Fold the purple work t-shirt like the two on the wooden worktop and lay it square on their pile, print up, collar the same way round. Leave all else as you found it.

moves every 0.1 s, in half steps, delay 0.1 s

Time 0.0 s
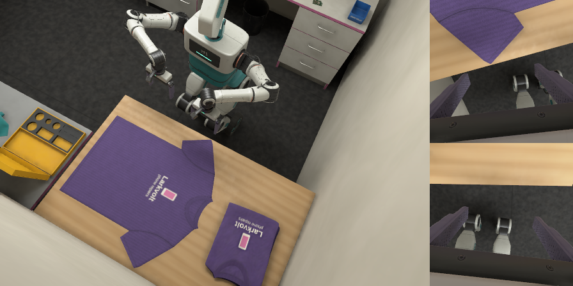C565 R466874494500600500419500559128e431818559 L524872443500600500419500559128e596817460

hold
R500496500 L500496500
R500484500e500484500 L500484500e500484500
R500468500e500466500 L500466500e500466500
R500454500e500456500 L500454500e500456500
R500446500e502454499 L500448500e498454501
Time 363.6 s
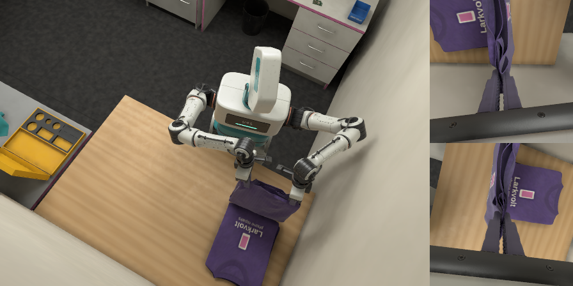C565 R567831351519596478463486408006e495801397 L613830333511598481538514592007e665775392

R496510498502500500500 L498510498
L498504500500498500500
hold
hold
hold
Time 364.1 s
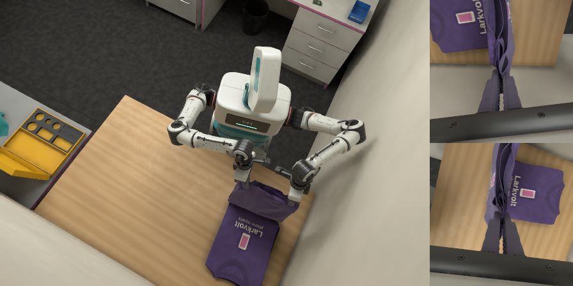C565 R567833351519596478463487408006e494802397 L613832332511598481537514592007e665777390

hold
hold
R500498502
hold
hold
hold
R500500500
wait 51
R498504496506500496500 L500504496506500498500
R496510492512500494500 L496508492512500494500
R494514486512498496500 L492512486514500494500
R492512484512498496500 L492512484512500496500
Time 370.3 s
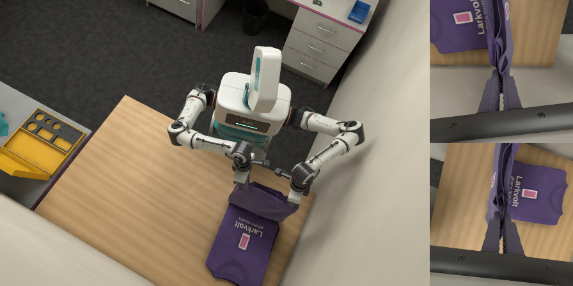C565 R566834350521596482462491408006e494804396 L612832331513598485537509592007e662777387

R492510480510500496500 L492512480510500496500
R490512476510500496500 L490514474508500496500
R488516470510500496500 L488516468508500496500
R486516466 L488516464506500496500
R486520462504500498500 L484518462504500498500
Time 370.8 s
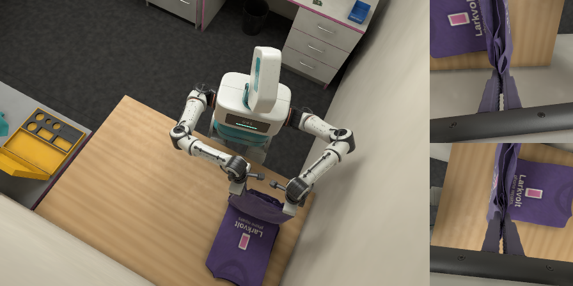C565 R563838343525597493463503407006e498808393 L609837324517598496537497593007e650781378

R484522460504500498500 L484522460504500498500e456518476
R484526458 L484526458e456520476
R484528458 L484528456e460524476
R484530460 L484530458
R484530460 L484532460
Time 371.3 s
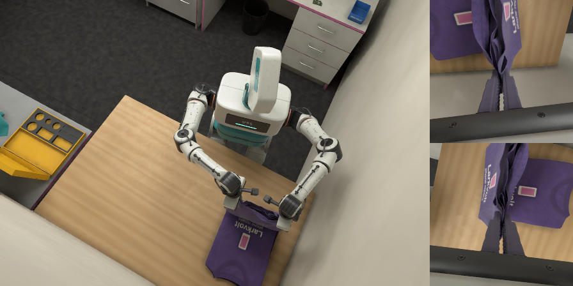C565 R559844333526596495463505407006e501810392 L605843314518598498537495593007e640786373

R484534462 L484534460496500500500
R486536462496500502500 L484536462496500502500
R486536462 L486536464496500502500
R486534464496500502500 L486534462496500502500
R486536466494500502500 L486534464494500502500
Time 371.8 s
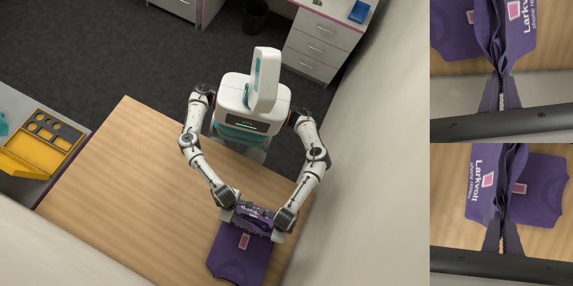C565 R555854322525597493463503407006e505815390 L601852303517598496537497593007e632794367

R486536466494500502500 L486536466492500502500
R486534466492500502500 L486534464492500502500
R488534466490500504500 L486534466492500504500
R486534466490500504500 L486536466490500504500
R488534468490500504500e498510498 L488534466488500504500e506528488
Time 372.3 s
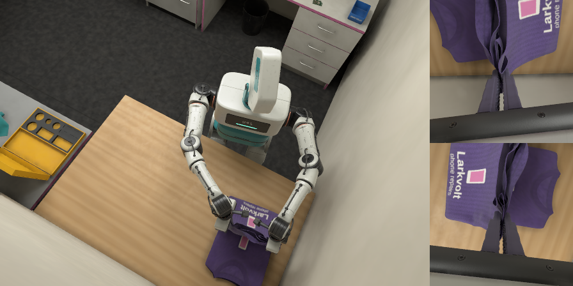C565 R551864313523597487463496407006e507819388 L597862293515598490537504593007e627802363

R488534470490500504500 L488536468490500504500
R488534470490502504500 L488536468490500504500
R488536470488500504500 L486534470488500504500
R488534470488500504500 L488534470486500504500
R490534472488500504500 L490534470488500506500
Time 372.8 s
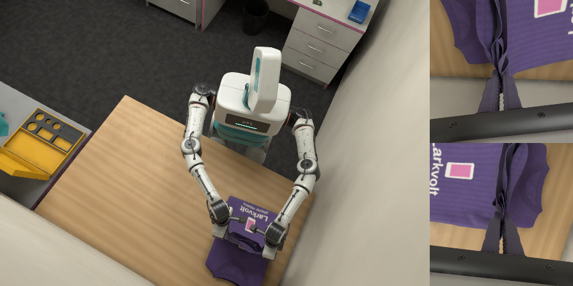C565 R548874304519596477463486408006e507823388 L593872285511597480537514592007e627809361

R490534472488500504500 L490536470488500506500
R488534472488500504500 L488534472488500504500
R490532474488500504500 L488534474488500504500
R490532476488500506500 L490532474488500506500
R490530476488500506500 L492532474488500504500
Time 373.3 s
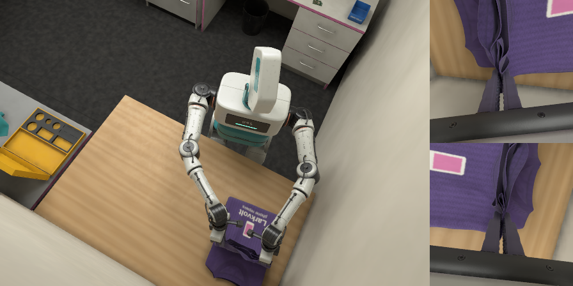C565 R544884296515593466464473411006e505830387 L590883276506595469536527589007e629815359

R492528478490500504500 L492530476490500504500e496510498
R492524480492500502500 L490524480490500504500
R494518484492500502500 L494518484492500504500
R496514488492500502500 L496516486494500502500
R496510490494500502500 L496512488494500502500
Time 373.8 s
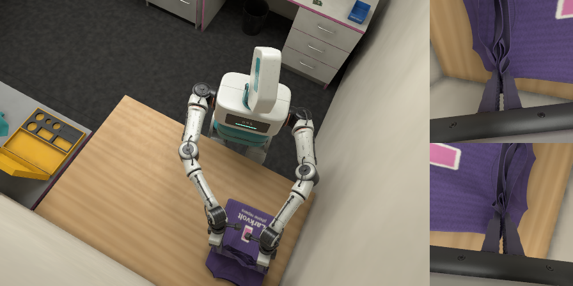C565 R542891291512590459465465413006e504834387 L588890271503592461535535587007e628818358

R496508492496500502500 L496508492
hold
L498500498
hold
hold
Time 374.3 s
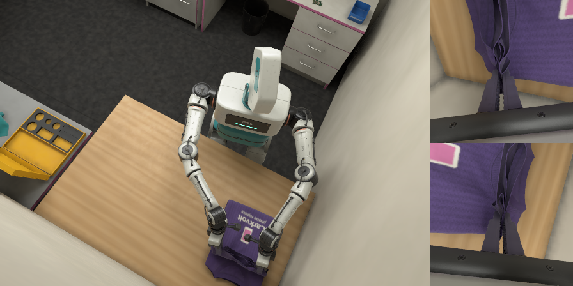C565 R542892290511590457465463414006e504834387 L587891269503591460534537586007e628818358

hold
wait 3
R496508492496500502500 L498508492496500502500
R494514486494500504500 L494516486492500504500
R494518486494500504500 L494520484492500502500
R496516486492500502500 L494518484494500502500
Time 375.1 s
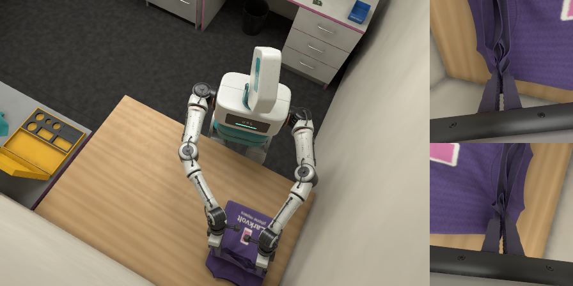C565 R541894288509589455466460415006e504835387 L586893268501590457534540585007e628819358

R494514486492500502500 L494516484494500502500
R492512486494500502500 L494516486494500502500
R494512488494500504500e502500498 L494514488494500504500
R496512490496500502516 L494512488494500502515
R496506492498500502500
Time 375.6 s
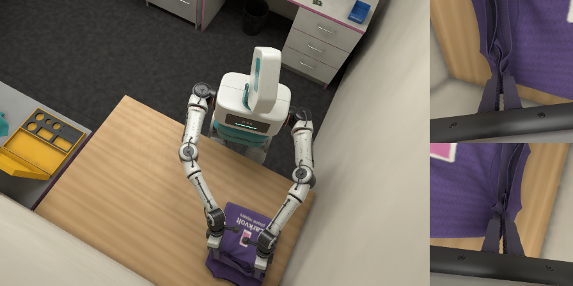C565 R540898285508586450467455417006e504837387 L585898264499588452533546583007e627824357

R498504496
L500504498
hold
hold
hold
hold
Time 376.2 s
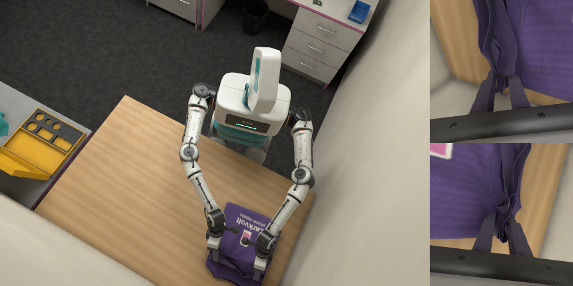C565 R539898284507586449467454418022e505837387 L585898263500587451533546582022e626824357

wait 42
R500500498498500500520 L500500500500500500520
R498498494496500500500 L498498494498500502500
R494494490496500502536 L496494488494500502536
R494490486494500502500 L494490486492500502500
R496488484492500502535 L494488484492500504540
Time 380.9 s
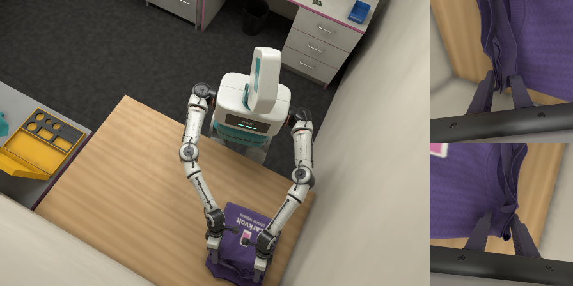C565 R538897282506584447467451419047e504837387 L584897262499586449533549581039e626824357

R494492484492500504500 L494490484494500504522
R494496484494500504500 L494494484494500502500
R494492482494500502500 L494494484494500502500
R494492486494500502500 L494492486494500502500
R496494492
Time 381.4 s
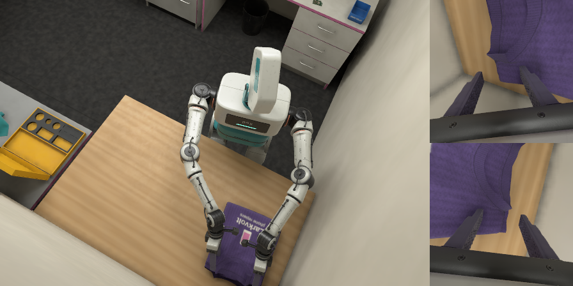C565 R537894278505581442469446422072e506837387 L582894258496583444531554578072e626825357

hold
R500500500498500500500 L500500498498500500500
hold
hold
hold
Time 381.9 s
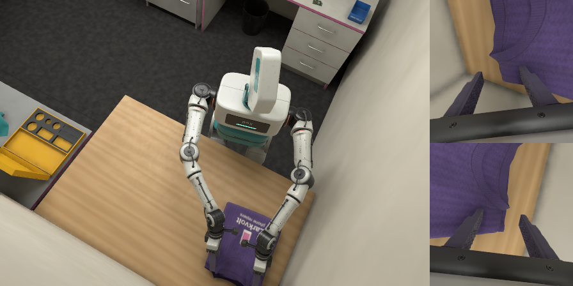C565 R537894278504580440469444423072e505837387 L582894257496582442531556577072e625824357

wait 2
R500488500 L500488500
R500476500 L500476500
R500468500 L502468502
R502464502 L502462502
R502454504 L502454504
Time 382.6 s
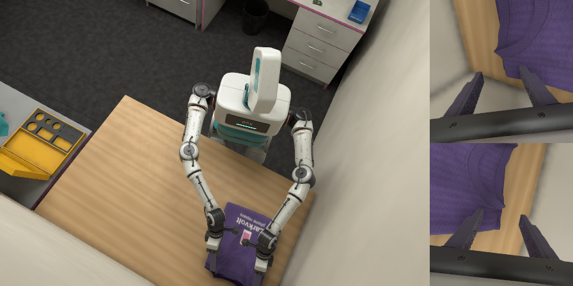C565 R537887278504580440469444423072e505834387 L582887257496581442531556577072e627821358

R502446508 L500448508
R504440510 L502440510
R504438512e492462504 L504438514
R504442514 L504442516
R502446516 L502446516
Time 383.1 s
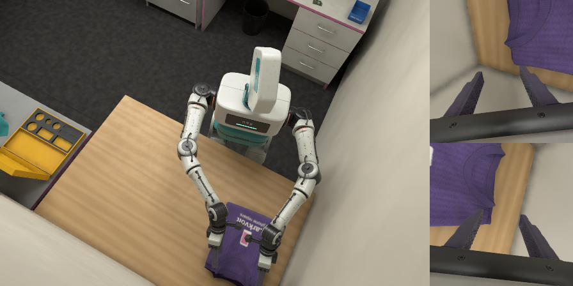C565 R538873280504580440469444423072e503827388 L583873260496581442531556577072e630814359

R502450518 L504450518
R502450520 L504450518
R504454522 L502454522
R504458522 L502460522
R502476514 L502474512
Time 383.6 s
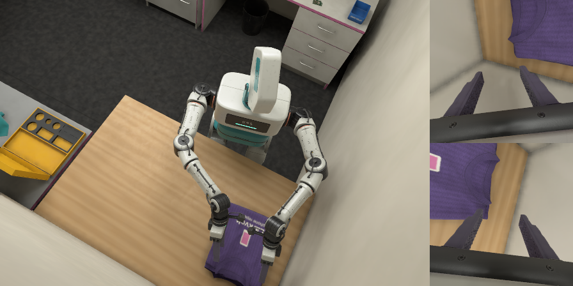C565 R539858286504580440469444423072e498819390 L584858266496581442531556577072e635804362

R500492504
L500502500
hold
R500500500
B499500500
B493500500
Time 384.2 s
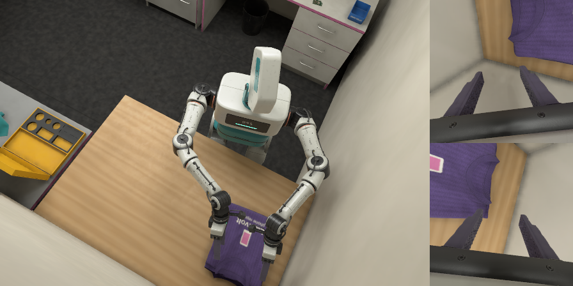C565 R538857287504580440469444423072e498818391 L584857266496582442531556577072e636803362

B482500500
B469500500
B458500500
B449500500
B442500500
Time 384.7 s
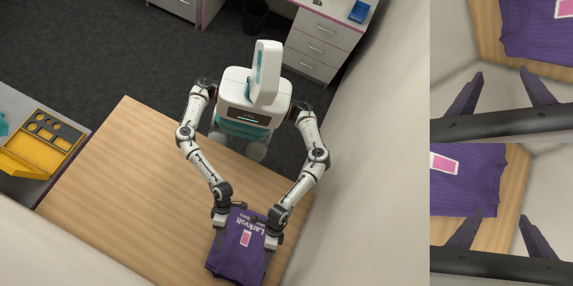C565 R542857301504580440469444423072e503818408 L588857281496582442531556577072e640803380

B439500500
B438500500
B440500500
B444500500
B451500501
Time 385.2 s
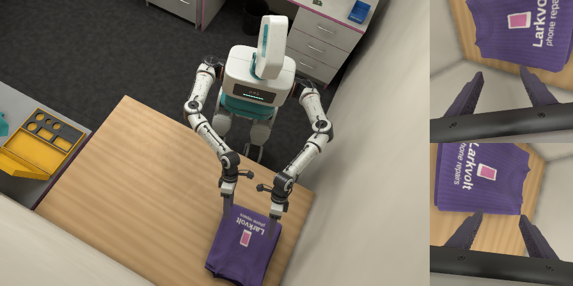C565 R550857331504580440469444423072e509818435 L595857310496582442531556577072e647803406

B460500501
B472500500
B484500499
hold
hold
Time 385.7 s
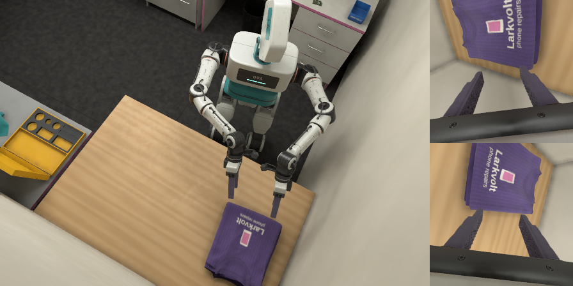C565 R555857351504580440469444423072e514818454 L600857330496581442531556577072e652803426

hold
hold
hold
hold
hold
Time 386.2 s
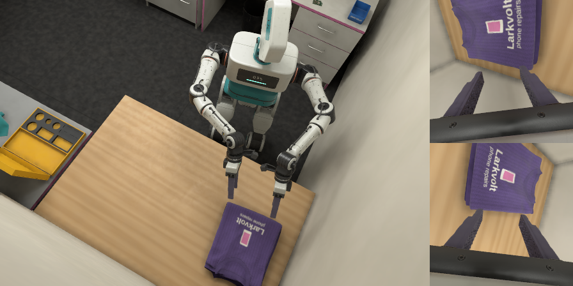C565 R555857350504580440469444423072e514818453 L600857329496582442531556577072e652803425

hold
hold
hold
hold
hold
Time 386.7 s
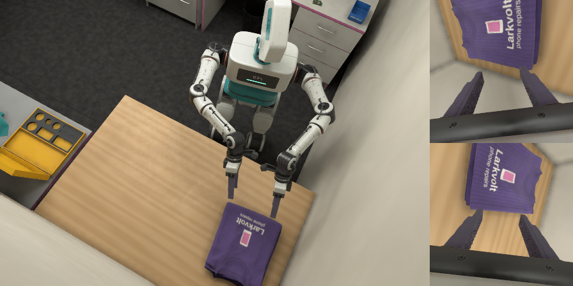C565 R555857350504580440469444423072e514818453 L600857329496582442531556577072e652803425

hold
hold
hold
hold
hold
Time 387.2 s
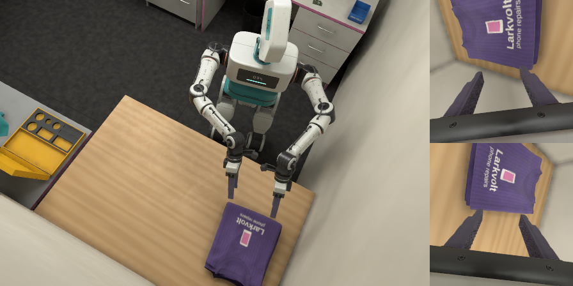C565 R555857350504580440469444423072e514818453 L600857329496582442531556577072e652803425

done
